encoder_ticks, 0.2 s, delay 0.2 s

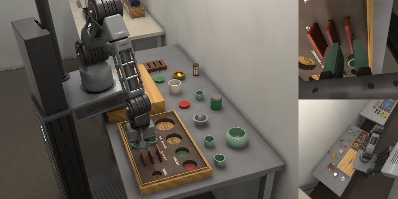R joints 90 37 119 0 25 14, 59 -387 896, 0 0 -100, -97 25 0, 20. Torso joints 581. Base. Camera -351 -1250 1725, 39 74 -55, 86 -51 -7
3073,2463,3402,2046,2329,2212,20,581,0,0,2048

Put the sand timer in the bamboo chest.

2952,2350,3517,2045,2324,2235,46,581,0,0,2048
